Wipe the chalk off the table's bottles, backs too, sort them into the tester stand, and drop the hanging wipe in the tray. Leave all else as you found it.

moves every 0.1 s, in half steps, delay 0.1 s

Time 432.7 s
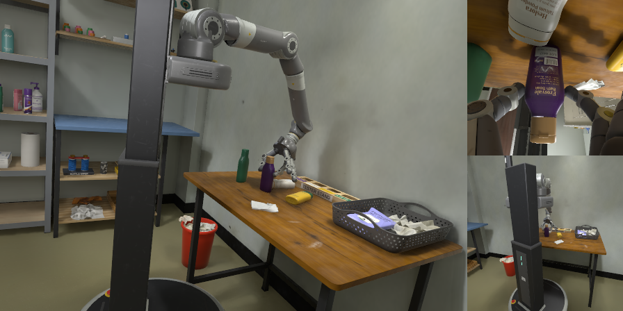C511 R553580592450577460563500422063t500455676i530625657m500542678r470625657e544447581

Rt500500501m500499500
Rt500506499i500499501m500490498r500497502
Rt500514497i500495504m500479495r500493506
Rt500521495i500492507m500469492r500493506
R500494498502500498500i500492506m500471492r500492506
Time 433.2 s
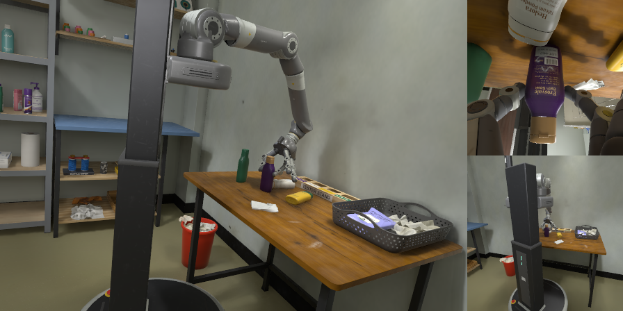C511 R553580592450577460563500422059t500457676i530624657m500540678r470623658e544447581

R496486498504500496500t500521495i500492506m500470491r500492506
R490478495509500491500i500492506m500470492r500492506
R482472493517500481500i500492505r500492505
R475472490524498476500i500492505r500492505
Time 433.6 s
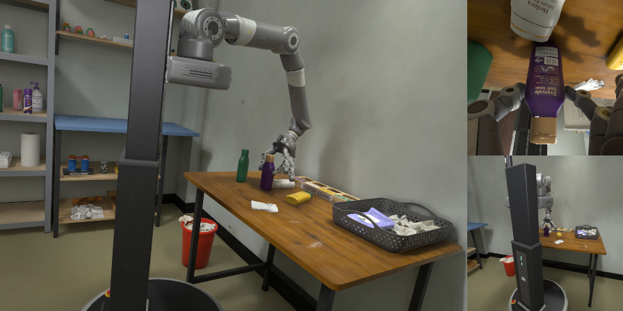C511 R552577592453580462563500422057t500458675i530613666m500538677r470613666e544440580

R471478488528498472500i500492505r500492505
R469486488528498470500i500492505r500492505
R471494488528496470500i500493504r500492504
R471500488528496470500r500493503
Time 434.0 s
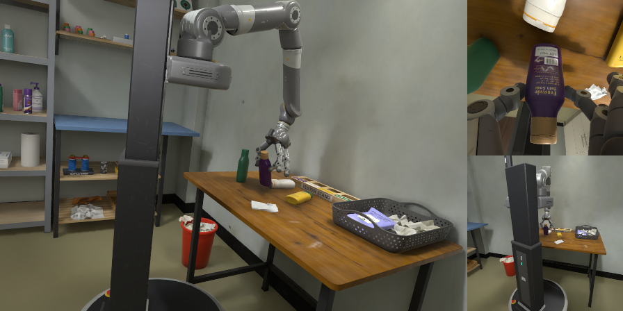C511 R546573590472594479564503424057t500459675i530604672m500539678r470603672e540417575

R471506488526496472500
R471510490526496472500i500498501r500496502
R473514492526496472500
R473518490524498472500
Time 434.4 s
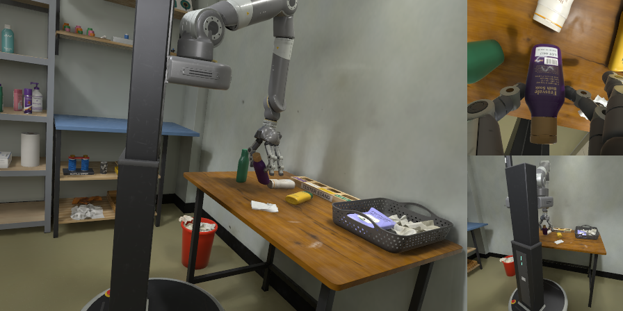C511 R541574588491600496567503426057t500459675i530599675m500539678r470597675e535408575

R475522490522498474500
R477526490522496474500e485548547
R479530490522496474500e493566546
R479538490520496475500e501584542
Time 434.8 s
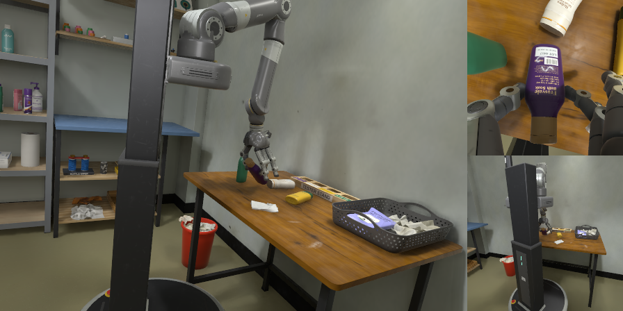C511 R535579586514598517570502428057t500459675i530598675m500539678r470594677e531413584

R481546491518498477500e509598535
R485548491513498485500e512592523
R489546491507498492500
R492542493502500496500
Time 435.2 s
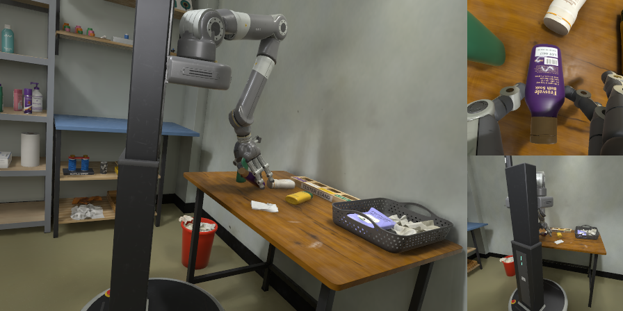C511 R531588584528591529571500430057t500459675i530598675m500539678r470594677e533432591

R492536493
R494528496
R496518496
R500508498
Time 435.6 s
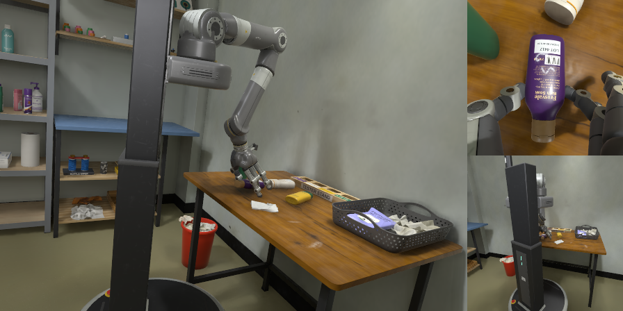C511 R529596583530591530571500430056t500459675i530598675m500538678r470594677e534442592

R500504498
hold
hold
R500500500500500500500
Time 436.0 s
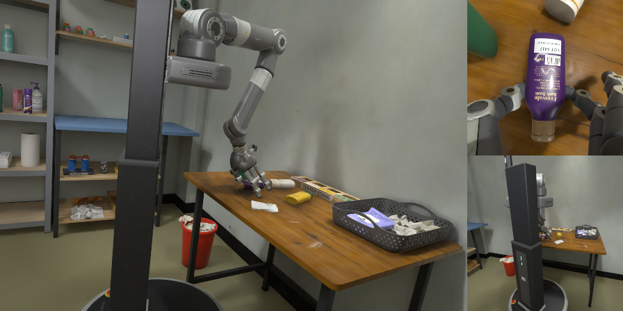C511 R529597583530591529571499430055t500459675i530598675m500538678r470595676e534443592

hold
hold
hold
Rt500517496i500499500m500474493
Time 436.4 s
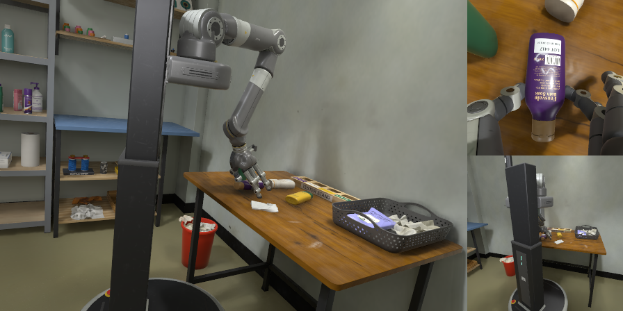C511 R529597583531591529571498430055t500459675i530598675m500538678r470595676e534444592

Rt500507499m500489498
R500502500502500502500t500499500i500501500m500501500
Rt500498500i500501500m500502500
Rt500497500m500502500
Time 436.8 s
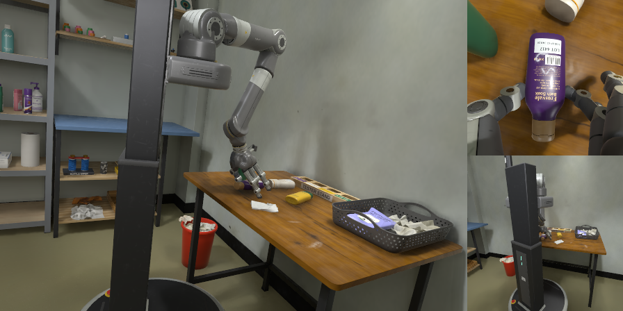C511 R529597583530591530571499430057t500459675i530598675m500539678r470595676e534444592

Rt500496500m500503500
Rt500493500i500511494m500507500r500507497
Rt500493500i500515491m500507500r500523486
Rt500496500i500514491m500504500
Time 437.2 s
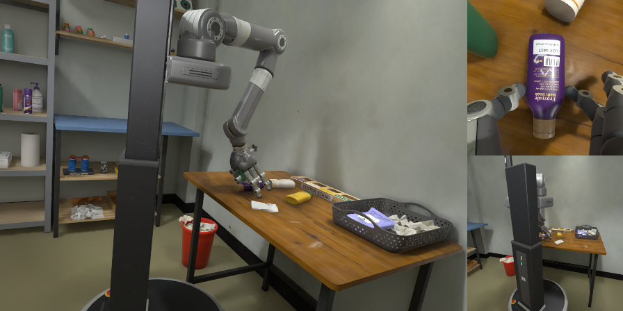C511 R529597583530591529571499430066t500454675i530600674m500543678r470596676e534443592

Ri500509493r500519487
Ri500510492r500512491
Ri500511491
hold
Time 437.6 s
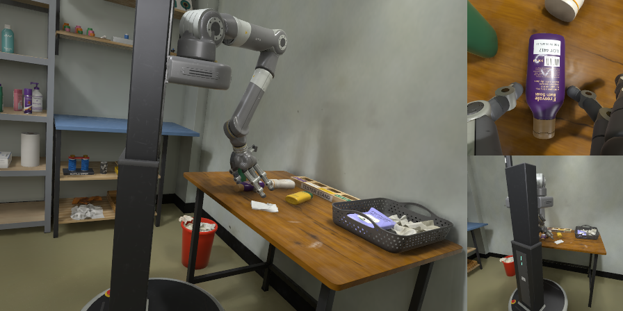C511 R529597583530591530571500430073t500451675i530616664m500547678r470621660e535444592

R500496498r500501499
R498490496i500502498
R493480491
R489468489
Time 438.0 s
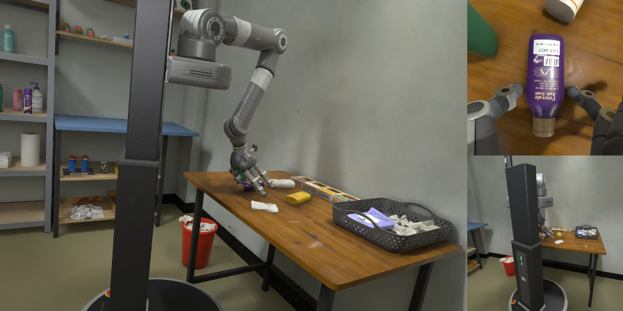C511 R529596582530591530571500430073t500451675i530624658m500547678r470624657e535443591

R491450485500500502500
R497434484496500504500e489428489
R519428485491500507500e481396485
R541428491485498511500e481378464
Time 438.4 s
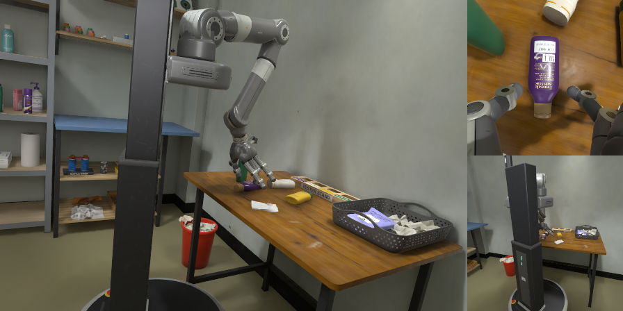C511 R527585579529591529571500430073t500451675i530624657m500547678r470625657e534432589

R560444496481498515500e481386458
R572462499481498517500e487414459
R580472502479498516500
R588482504477498518500
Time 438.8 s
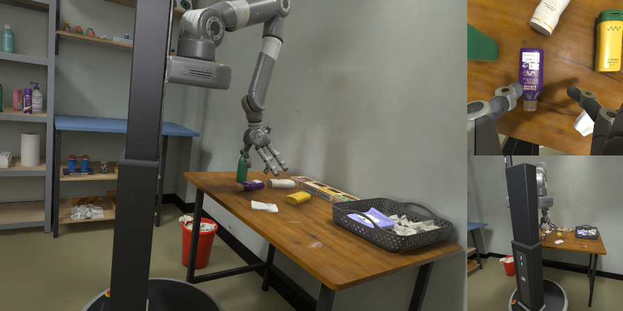C511 R539573578519596518572499431073t500451675i530624657m500547678r470625657e531409581

R592492505477496518500
R596498503477496518500
R594504505476498520500
R592510503476498520500e551546464
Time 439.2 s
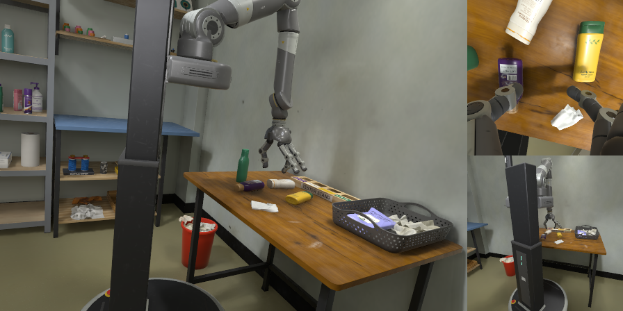C511 R558571578505600501574497433073t500451675i530624657m500547678r470625657e539405568

R586518502478498520500e539562491
R576524504478498522500
R572528503478498520500
R568532501481498519500
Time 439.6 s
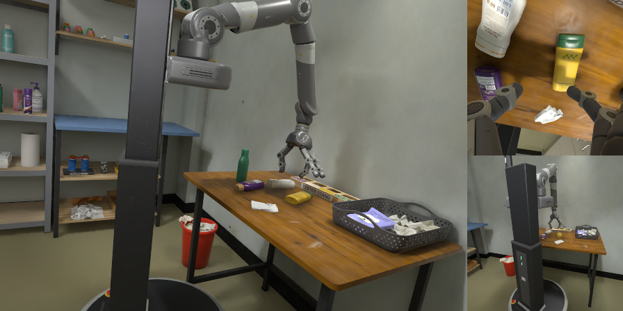C511 R577574578489598484576498435073t500451675i530624657m500547678r470625657e549418563

R560536498483498517500
R550538498483498515500
R534532499487498511500
R518526499494500506500
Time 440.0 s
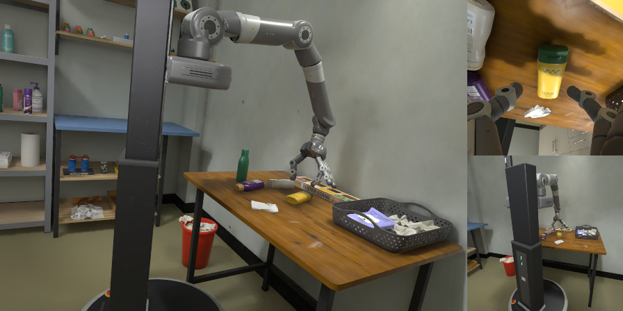C511 R590582578476592470577500436073t500451675i530624657m500547678r470625657e554441566

R508512499
hold
hold
R500500500
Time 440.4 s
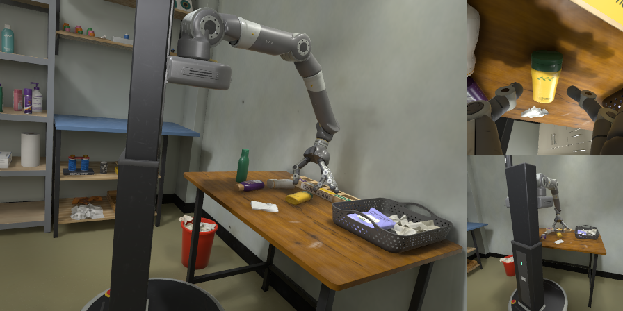C511 R593585577473591468577500436073t500451675i530624657m500547678r470625657e554449567

R500502500
R498508496
R496518494
R493530489500502500500
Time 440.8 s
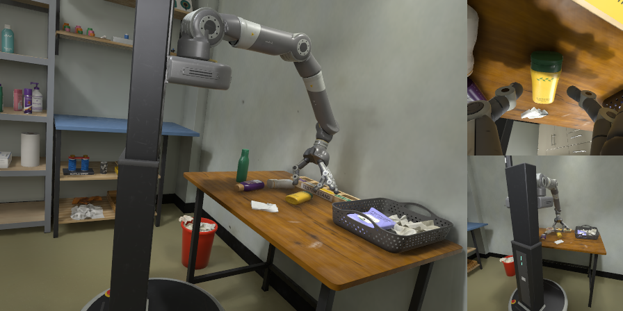C511 R593587577473591468577500436073t500451675i530624657m500547678r470625657e554450567

R489538487
R489540485
R489536487500500500500
R493524491
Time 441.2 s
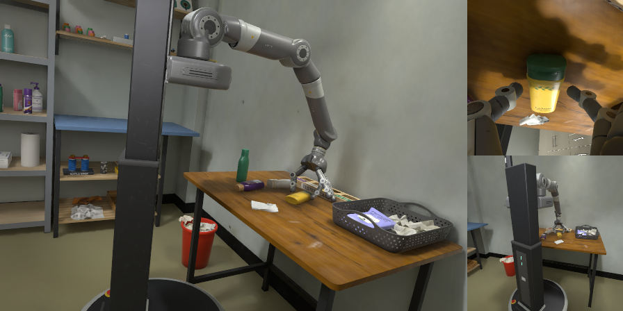C511 R590595574473591468577500436073t500451675i530624657m500547678r470625657e554455566

R496516494
hold
hold
Rt500501500m500499500
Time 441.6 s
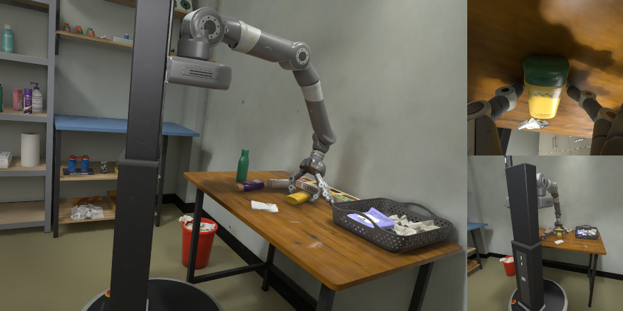C511 R590598573473591468577500436073t500451675i530624657m500547678r470625657e555458566

Rt500505500m500495500
hold
Rt500505500m500495500
Rt500505500m500495500
Rt500505500m500495500
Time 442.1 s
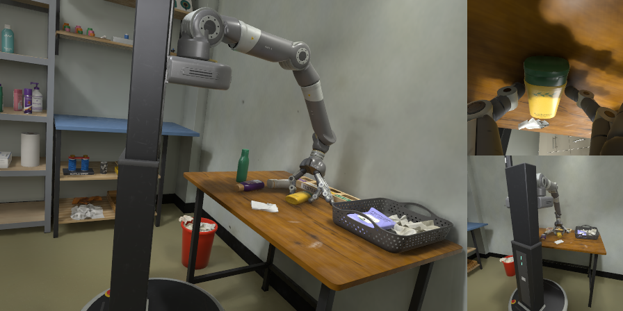C511 R590598573473591468577500436066t500454675i530624657m500544678r470625657e555458566

Rm500495500
Rt500505500m500495500
Rt500500501m500499500
Rt500507499i500497503m500488498r500497502
Rt500515497i500493506m500477494r500494505
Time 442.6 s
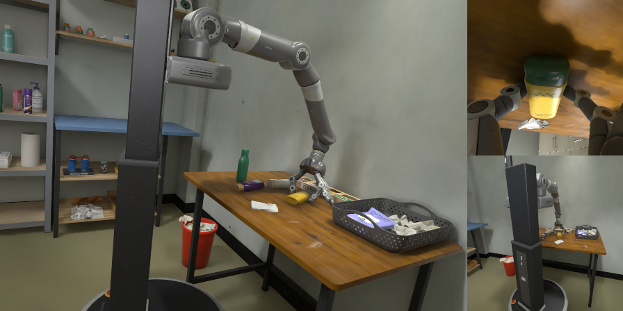C511 R590598573473591468577500436056t500459676i530624657m500539678r470625657e555458566

Rt500520495i500493506m500470491r500493506
Ri500492506r500492506
R498492500500502498500t500521495i500492506m500471492r500492506
R496482500502502494500i500492506r500492506
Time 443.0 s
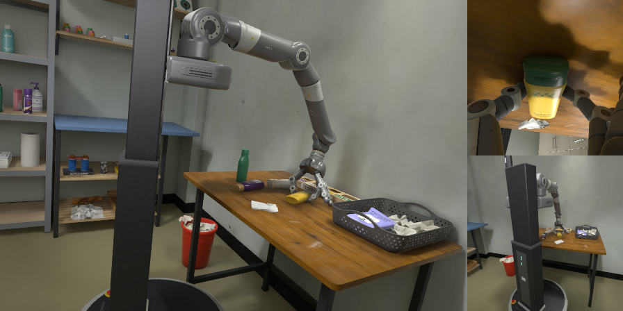C511 R590598573473591468577500436053t500460676i530617663m500536677r470617663e555458566

R492468501507502486500i500492505r500492505
R486458499514504479500i500492505r500492505
R484452499520506473500i500492505m500471491r500492505
R480456499522508470500i500492505r500492505e492392475
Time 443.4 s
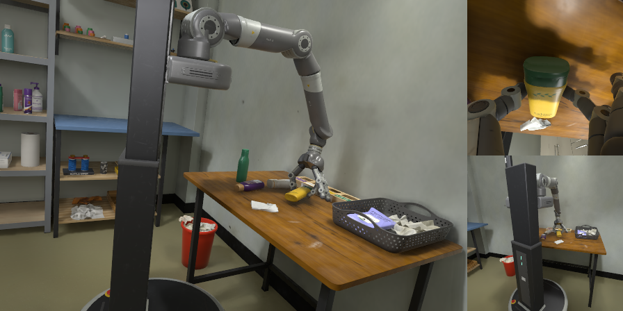C511 R588592574482595474575496434053t500460676i530607670m500536678r470607670e554443565

R480462499524510468500i500492504r500492504e485406481
R478470500526510468500
R476474502528510470500
R476476502528508470500i500497501r500496501
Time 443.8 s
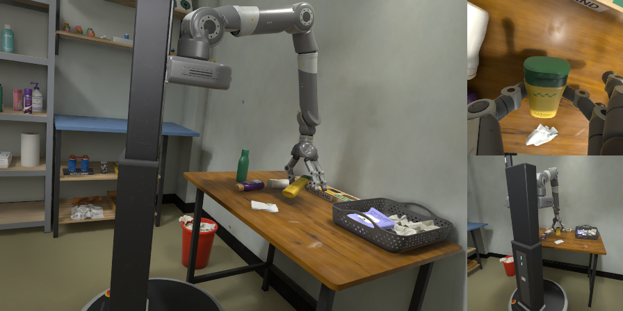C511 R584584574505600492568491427053t500460676i530598675m500536677r470598675e550422563

R478480500528508472500
R478484500528510472500e487488513
R480486501528510472500e502500494
R480486499528508470500e518512479
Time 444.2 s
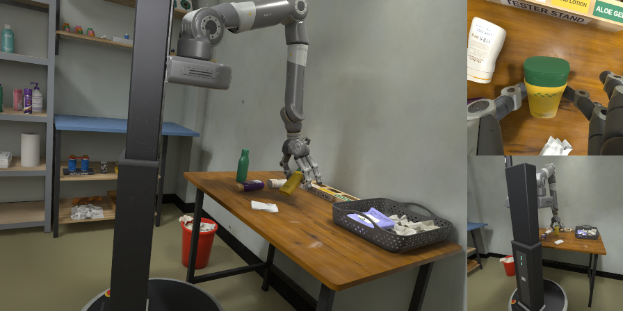C511 R579579575526596513561494421053t500460676i530595676m500536677r470594676e545415567

R478488500528506470500e533526462
R478490500528506472500e544542449
R476494502528506472500e553560434
R476494502528504470500e558580414
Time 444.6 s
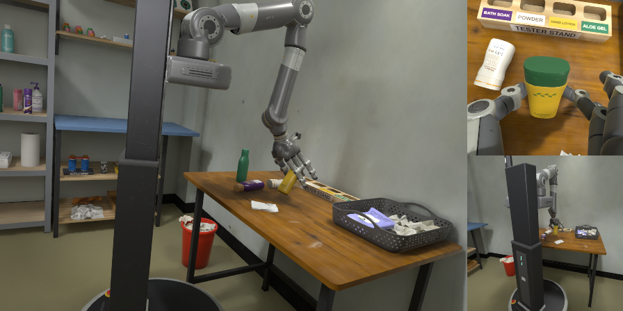C511 R575576575545585527556497417053t500460676i530595676m500536677r470594676e551420560

R474496502528502468500e560604394
R467498506526500468500e553624378
R465500507525500466500e539638379
R461506507520500467500e519640407
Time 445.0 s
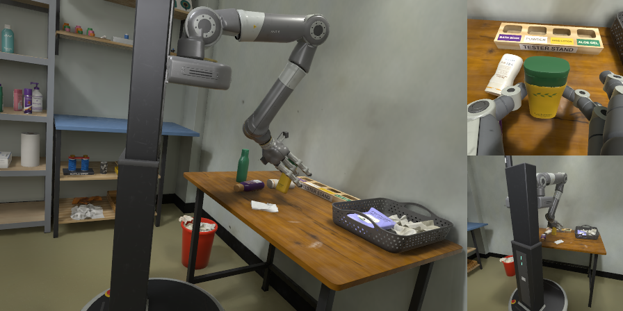C511 R569574575565563542553502415053t500460676i530595676m500536677r470594676e563440539

R457514509516498471500e501636436
R461522509511498481500e493606463
R471524508505500490500e489574481
R482522505
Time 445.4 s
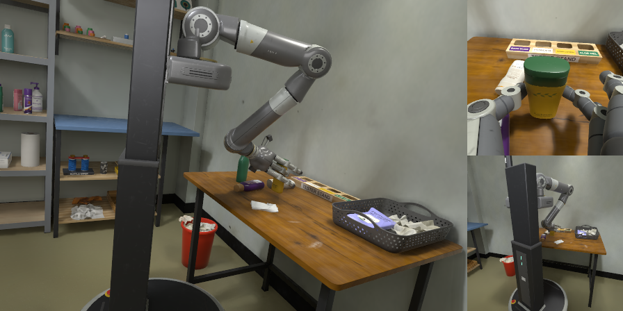C511 R561576577576544548553501415053t500460676i530595676m500536677r470594676e564467525

R490518501502498498500
R496510500
hold
hold
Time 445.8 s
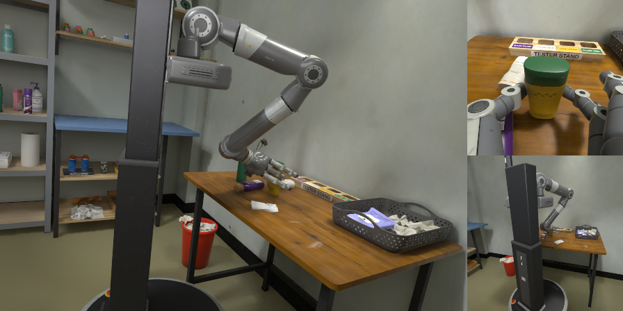C511 R558580578577542549554500416053t500460676i530595676m500536677r470594676e563474523

R500500500t500515497m500479495
Rt500504499m500494499
Rt500499500m500501500
Rt500498500m500502500
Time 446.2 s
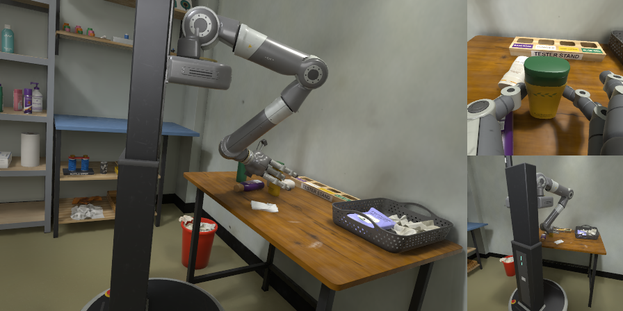C511 R558580578576542549554500416053t500460676i530595676m500537678r470594676e563474523

Rt500497500m500502500
Rt500496500i500502499m500504500r500502499
Rt500493500i500515492m500507500r500516492
Rt500495500i500520488r500520489
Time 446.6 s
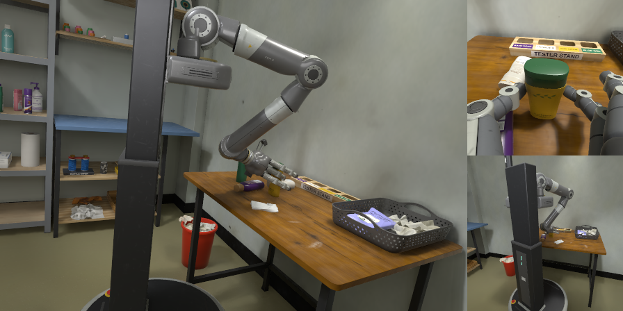C511 R558580578576542549554500416061t500456676i530596675m500541678r470595676e563474523

Ri500520488
Ri500516489r500516489
Ri500510492r500511492
Ri500505495r500509493
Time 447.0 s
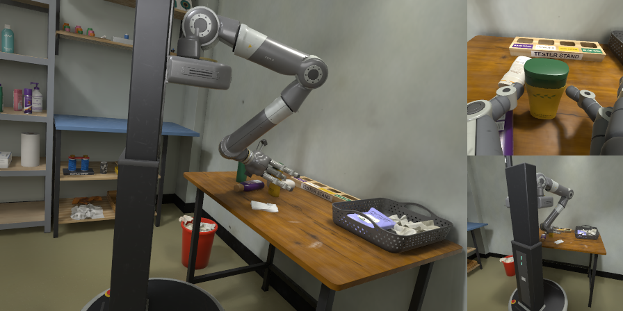C511 R558580578576542549554500416070t500452676i530621661m500545678r470618663e563474523

R500500500498500502500i500503497
R500500500496500506500i500503497r500503497
R502498500493500512500i500503497
R502496502486500523500i500503497r500501499
